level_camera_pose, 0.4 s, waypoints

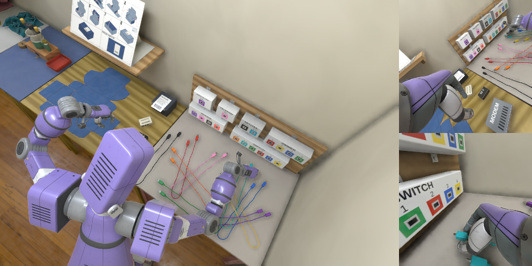R 429 1237 513, 26 79 56, 90 0 -43, 15, tips 15 26 124, 15 68 125, 6 44 74, -10 40 66. L -350 988 607, 1 100 0, -77 1 -64, 15, tips 15 -25 124, 15 -68 125, 6 -43 75, -10 -40 67. Base. Camera 1251, 9 86 50, 99 -10 0
R607809378526579556590500457015t500500500i500500500m500500500r500500500 L413747402501600500423501436015t500500500i500500500m500500500r500500500 B500500500

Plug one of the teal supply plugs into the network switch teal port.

R607810378527578556590500457007t499506500i500495500 L413747402501600500423500436016i501500500r500499499 B499500500
